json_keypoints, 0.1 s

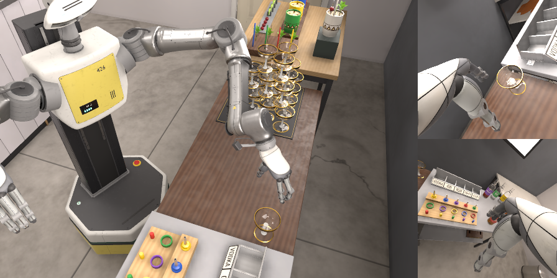R 495 -417 402, 0 0 -100, 100 0 0, 104, tips 9 -10 133, 25 112 135, 7 113 135, -11 113 131. L 807 189 163, -1 1 -100, -99 12 1, 102, tips 9 8 134, 25 -110 136, 7 -109 136, -11 -43 71. Base. Camera 1100 -405 1043, -48 50 -72, 72 69 0
{"right": {"points": [495.0, -417.1, 522.0, 433.3, -417.2, 401.9, 557.0, -417.1, 402.0], "thumb": [8.8, -10.0, 133.1], "index": [24.9, 112.2, 134.9], "middle": [6.5, 112.7, 135.3], "ring": [-11.4, 113.1, 131.3]}, "left": {"points": [808.3, 187.8, 283.0, 746.6, 196.1, 163.8, 867.3, 182.1, 162.2], "thumb": [9.0, 8.0, 133.7], "index": [25.2, -110.1, 135.6], "middle": [7.2, -109.4, 135.6], "ring": [-10.7, -43.4, 71.1]}, "base": [0.0, 0.0, 0.000]}

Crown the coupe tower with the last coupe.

{"right": {"points": [495.0, -417.3, 521.7, 433.2, -417.4, 401.7, 556.9, -417.2, 401.8]}, "left": {"points": [836.0, 146.5, 266.0, 775.5, 157.9, 146.4, 895.0, 136.6, 145.6], "thumb": [8.7, 7.9, 133.8], "index": [25.1, -110.0, 135.7], "middle": [7.2, -109.5, 135.6], "ring": [-10.7, -43.6, 70.4]}, "base": [-0.1, 0.0, 0.000]}
